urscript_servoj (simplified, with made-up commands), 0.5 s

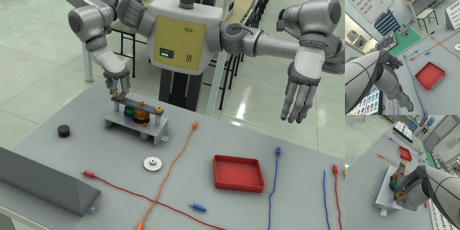R joints 113 66 -96 117 118 -41 -5, 581 -85 125, 1 -1 -100, 32 95 -1, 16, tips 16 34 134, 26 66 135, 7 65 135, -11 47 61. L joints 66 85 -28 112 84 -92 43, 601 412 246, 0 0 -100, -100 0 0, 104, tips 9 10 133, 25 -112 135, 6 -113 135, -11 -113 131. Torso joints 493. Camera 1287 244 648, -78 -15 -61, -27 96 11
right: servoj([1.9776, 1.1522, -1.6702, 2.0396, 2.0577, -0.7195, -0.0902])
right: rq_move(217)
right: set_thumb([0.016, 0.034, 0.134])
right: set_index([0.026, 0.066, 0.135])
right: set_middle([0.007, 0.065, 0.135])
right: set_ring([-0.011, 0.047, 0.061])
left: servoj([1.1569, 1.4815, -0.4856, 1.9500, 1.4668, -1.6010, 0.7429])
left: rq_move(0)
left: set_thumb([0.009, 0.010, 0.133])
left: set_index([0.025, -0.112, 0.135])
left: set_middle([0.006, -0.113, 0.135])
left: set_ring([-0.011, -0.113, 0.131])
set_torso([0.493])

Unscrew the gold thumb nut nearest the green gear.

right: servoj([1.7171, 0.8847, -1.2610, 1.5334, 2.4681, -1.5241, -1.2785])
right: rq_move(254)
right: set_thumb([0.015, 0.050, 0.129])
right: set_index([0.025, 0.059, 0.133])
right: set_middle([0.007, 0.059, 0.132])
left: servoj([1.1565, 1.4833, -0.4844, 1.9507, 1.4685, -1.6012, 0.7428])
